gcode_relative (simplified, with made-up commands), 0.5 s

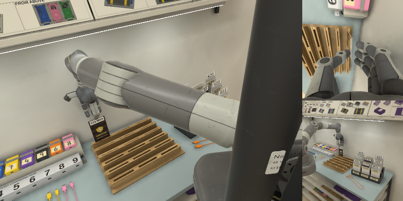R 582 568 213, 13 6 -99, 87 47 14, 12, tips 0 -19 176, 30 17 178, 0 17 178, -30 17 178. Camera -204 263 735, 85 2 -53, -5 -99 -11

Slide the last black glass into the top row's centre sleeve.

G91 G1 X-0.1 Y0.0 Z-44.5 A0.0 B0.0 C0.0 S12.2
